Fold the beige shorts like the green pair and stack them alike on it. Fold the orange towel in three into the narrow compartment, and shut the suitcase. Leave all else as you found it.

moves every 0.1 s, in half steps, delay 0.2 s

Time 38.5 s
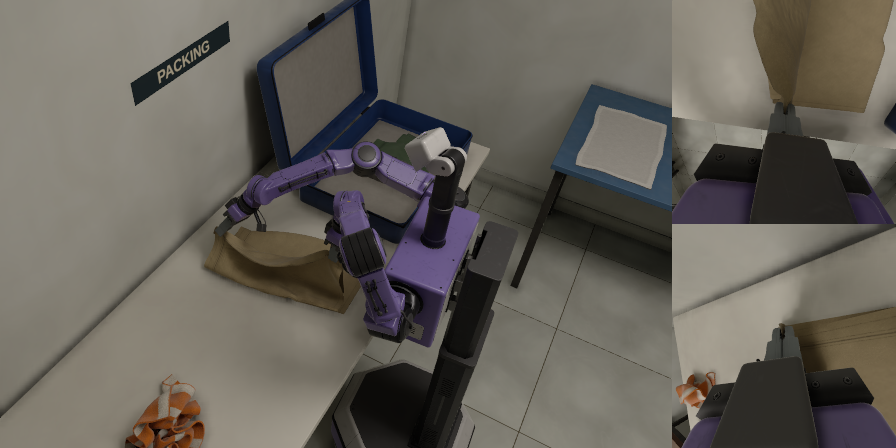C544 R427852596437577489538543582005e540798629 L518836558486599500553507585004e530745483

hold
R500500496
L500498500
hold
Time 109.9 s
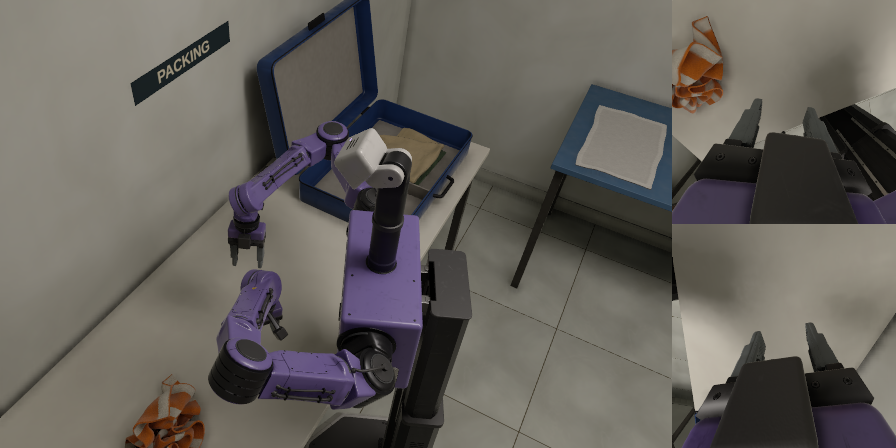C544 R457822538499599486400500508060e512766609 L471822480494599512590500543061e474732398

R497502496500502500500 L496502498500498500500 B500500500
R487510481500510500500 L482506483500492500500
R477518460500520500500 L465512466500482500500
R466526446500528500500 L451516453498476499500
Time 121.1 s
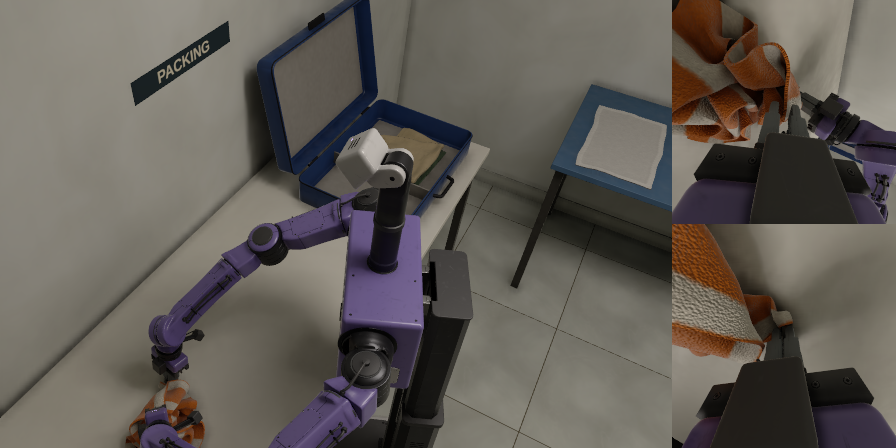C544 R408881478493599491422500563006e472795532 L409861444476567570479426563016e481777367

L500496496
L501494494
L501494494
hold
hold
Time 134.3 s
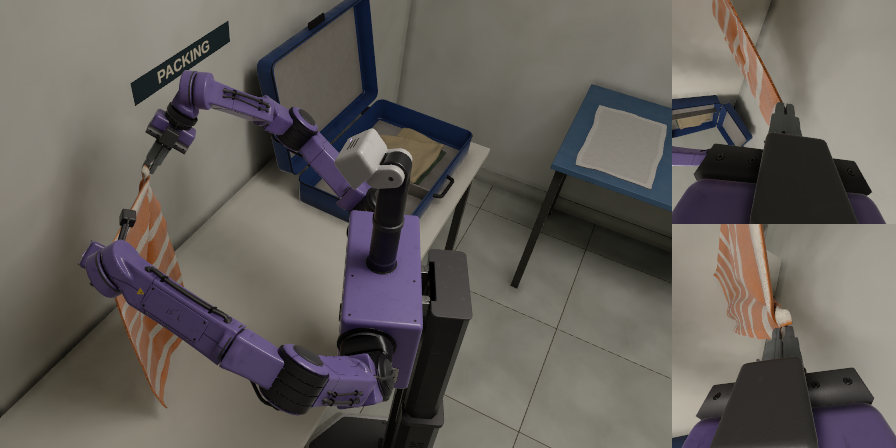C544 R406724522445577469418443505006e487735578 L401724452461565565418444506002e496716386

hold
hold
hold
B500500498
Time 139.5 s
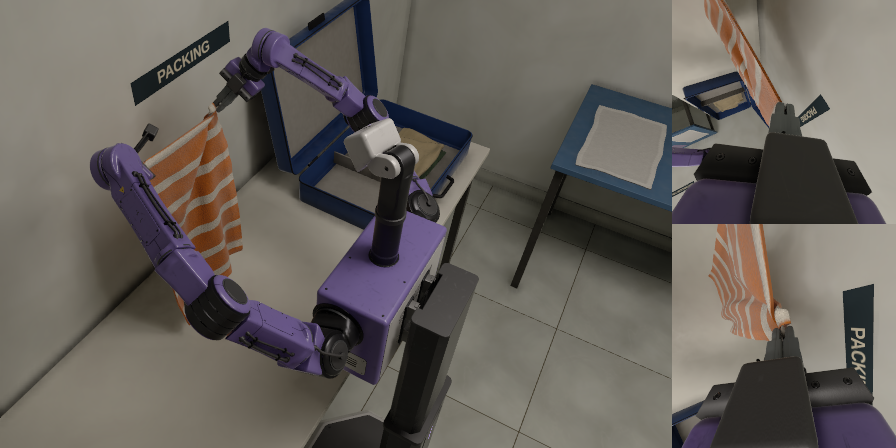C544 R438723581436577496428442539006e535735596 L403723520491564576428443540002e462716419

hold
hold
hold
hold
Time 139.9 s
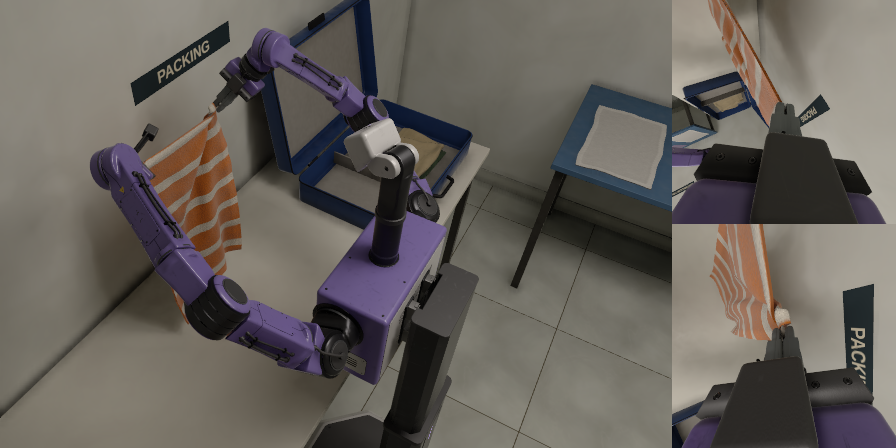C544 R438723581436577496428442539006e535735596 L403723520491564576428443540002e462716419

hold
hold
hold
hold
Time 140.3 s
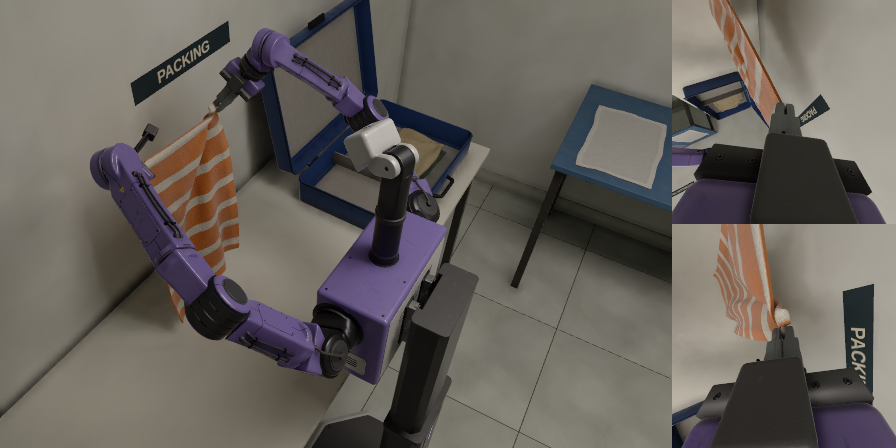C544 R438723581436577496428442539006e535735596 L403723520491564576428443540002e462716419

hold
hold
hold
hold
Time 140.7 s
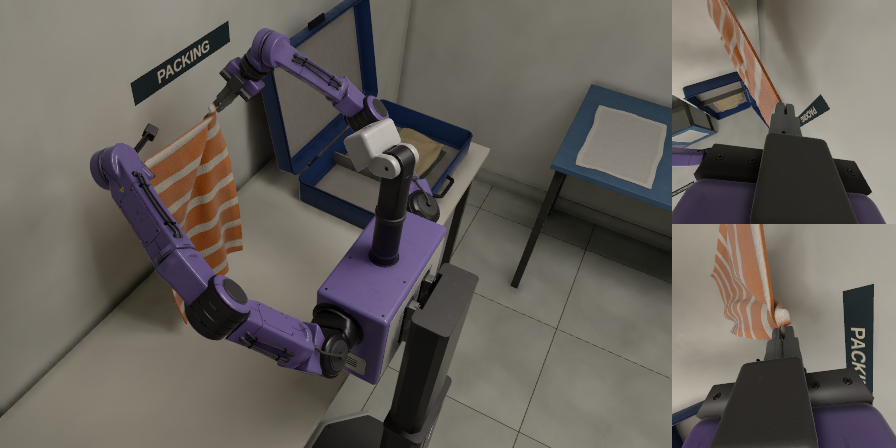C544 R438723581436577496428442539006e535735596 L403723520491564576428443540002e462716419

hold
hold
hold
hold
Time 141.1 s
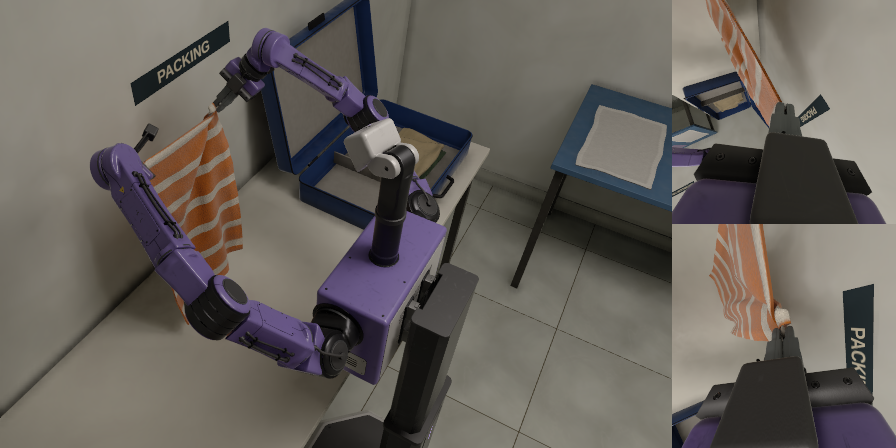C544 R438723581436577496428442539006e535735596 L403723520491564576428443540002e462716419

hold
hold
hold
hold
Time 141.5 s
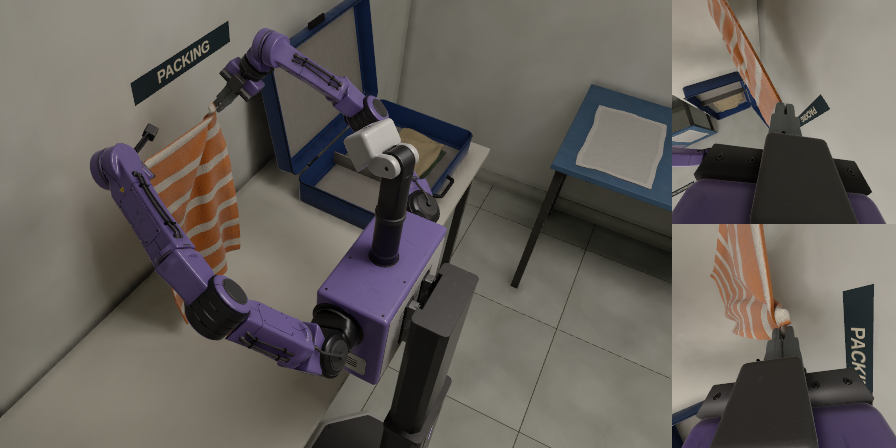C544 R438723581436577496428442539006e535735596 L403723520491564576428443540002e462716419

hold
hold
hold
hold
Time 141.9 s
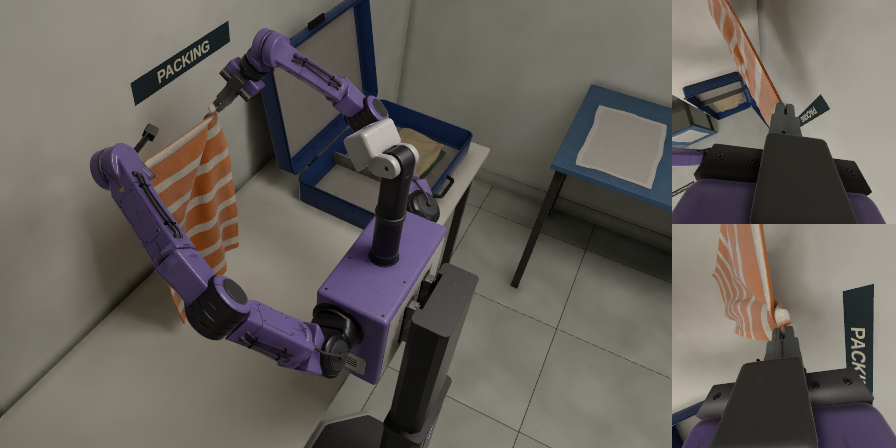C544 R438723581436577496428442539006e535735596 L403723520491564576428443540002e462716419

hold
hold
hold
hold
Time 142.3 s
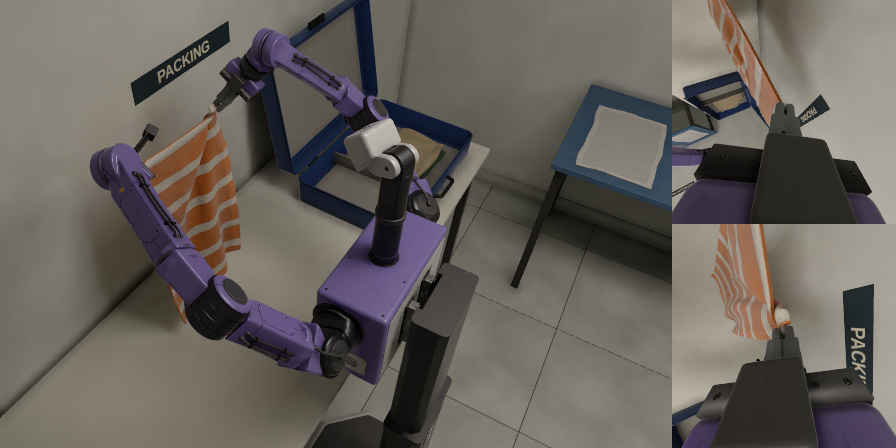C544 R438723581436577496428442539006e535735596 L403723520491564576428443540002e462716419

hold
hold
hold
hold
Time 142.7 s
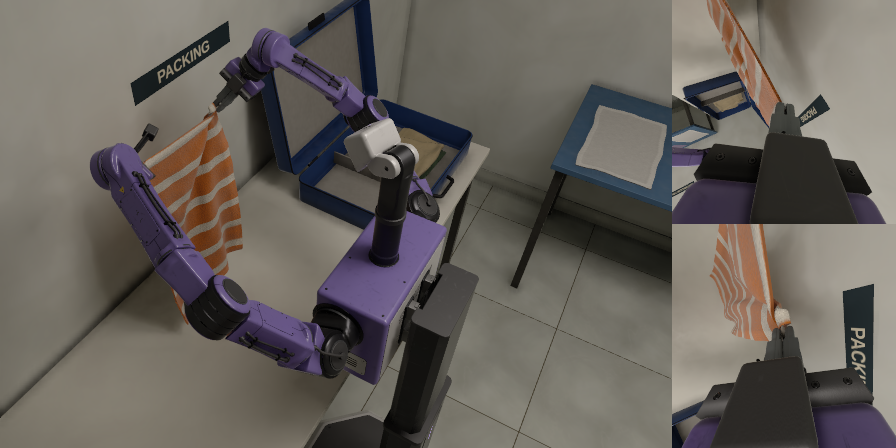C544 R438723581436577496428442539006e535735596 L403723520491564576428443540002e462716419

hold
hold
hold
hold
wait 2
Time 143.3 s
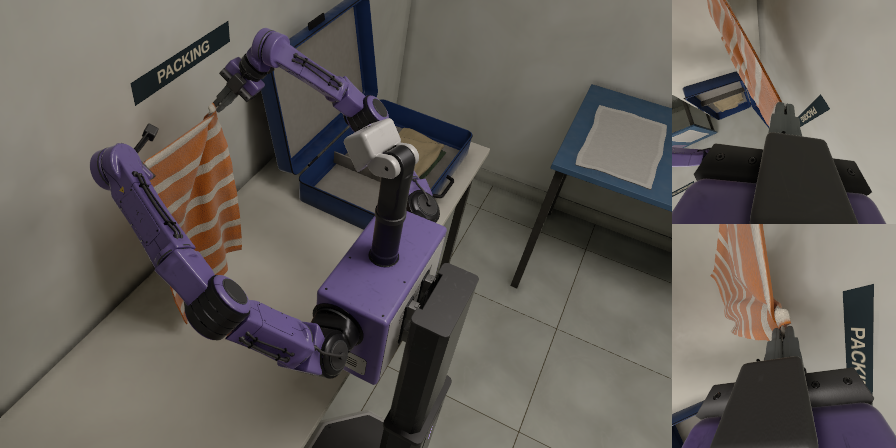C544 R438723581436577496428442539006e535735596 L403723520491564576428443540002e462716419

hold
hold
hold
hold
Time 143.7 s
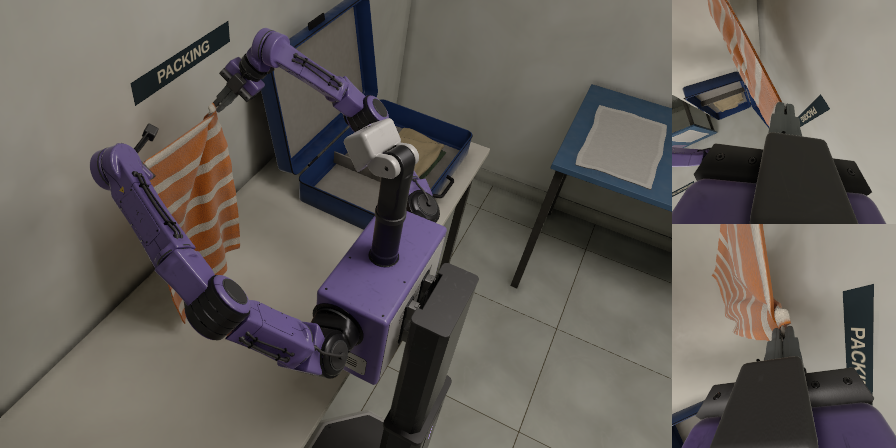C544 R438723581436577496428442539006e535735596 L403723520491564576428443540002e462716419

hold
hold
hold
R482504511503500504500 L481504507501500503500
R464510521504500506500 L463510518504500506500
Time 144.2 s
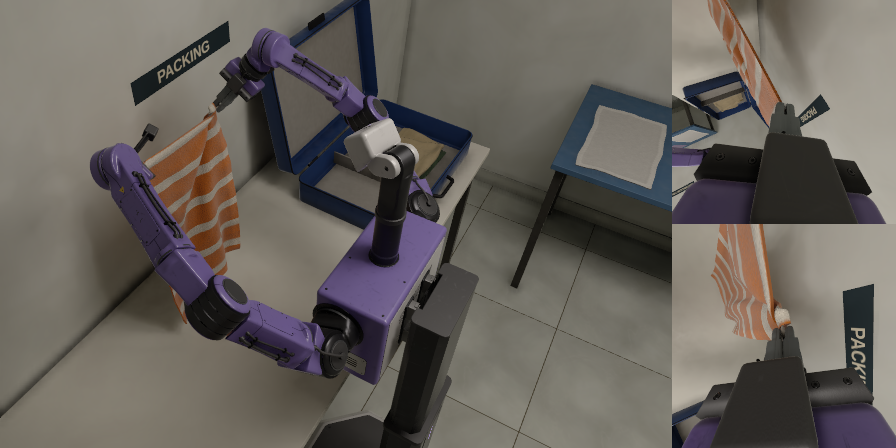C544 R438723581436577496428442539006e535735596 L403723520491564576428443540002e462716419

R449516529505500509500 L446514526505500509500
R444518531504502511500 L442518530504498511500
R443516533504502511500 L440516529504498511500
R446514530504502511500e469516490 L444516529504498511500
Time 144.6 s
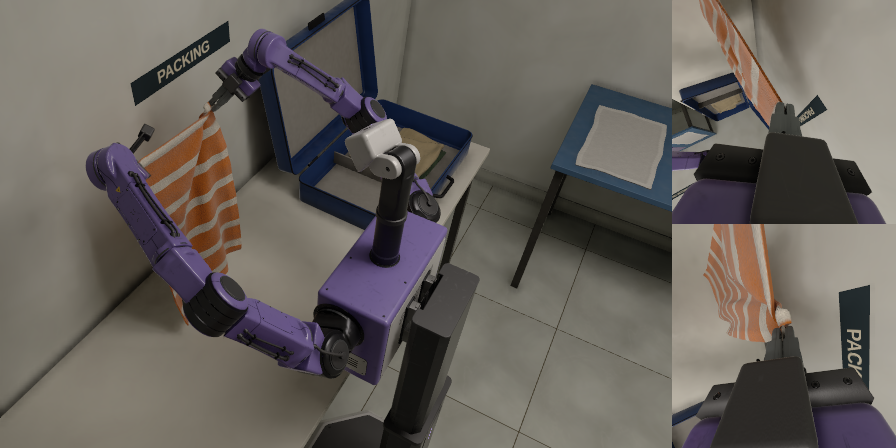C544 R433724583434575497429440538006e533736596 L399724522490562577430440539002e460717422

R447512528507502510500 L445514527504500511500
R451516525507502510500 L451516525504500511500
R474524512504500506500 L474524512502500505500
R505534498500500500500 L504534495500500500500
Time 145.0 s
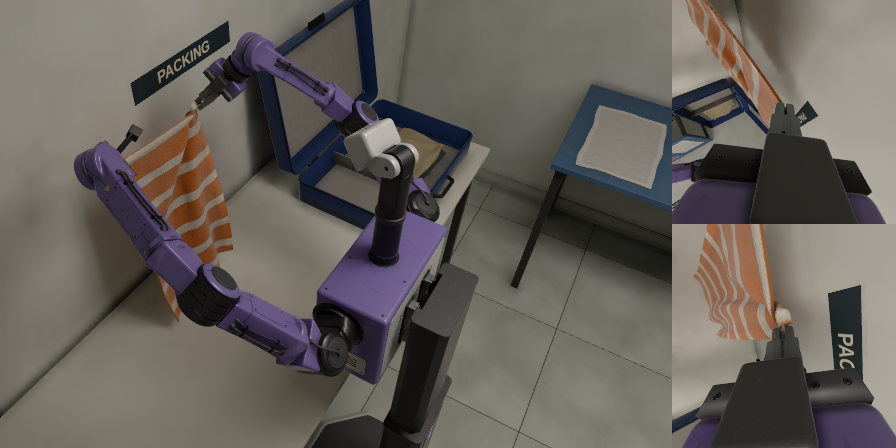C544 R422727589430572499433435537006e527739593 L388727528485560579434435537002e454721431

R531540486497500496500 L529538480498500495500
R545540479496500494500 L542538476496500494500
R546540477496500494500 L543540474496500494500
R543544478497500492500e528522529 L542544476494500493500
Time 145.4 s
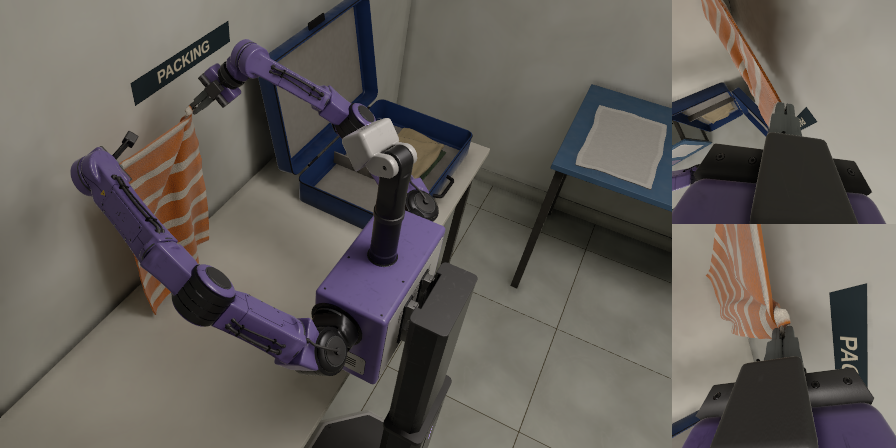C544 R422733589430571500434435537006e530742597 L388733528486559579433435537002e455721426

R546546477495500491500e533520529 L543546474493500490500
R552546474494500489500e534520527 L551546471492500489500e515500450
R561544469493500488500 L557544467493500488500
R564544466493500488500 L563542463494500489500
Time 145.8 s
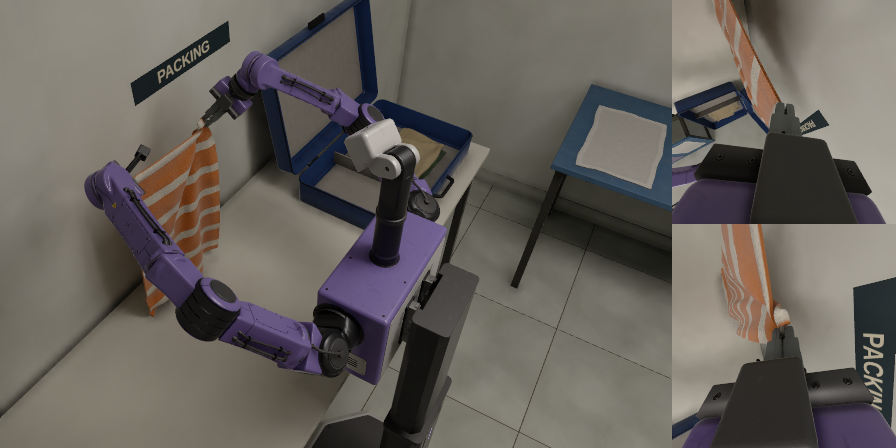C544 R429739586432574498431438538006e535745601 L395739524488562578431438538002e457720420

R567544465493500488500 L564542462494500489500
R564544466493500486500 L563544463493500488500
R562546467493500486500e536510517 L563546465493500488500
R562546467493500486500e533512515 L560546466491500487500
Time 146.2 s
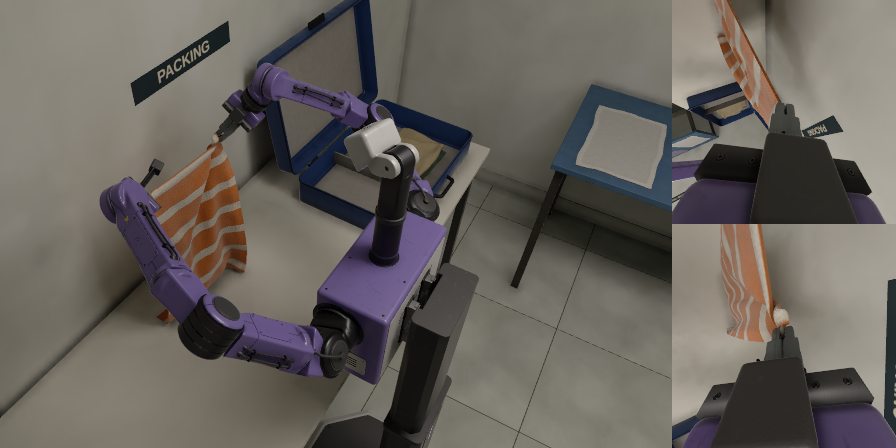C544 R440748579438578495427444540005e544747606 L406747518492565575427445540002e461720409

R564546468493500486500e534514516 L560546466493500488500e511520452
R564544466493500486500e535512514 L563544465493502488500e501534450
R564544466493500486500 L563544465493502488500e494546446
R563544465493500486500 L563542465493500488500e493552448
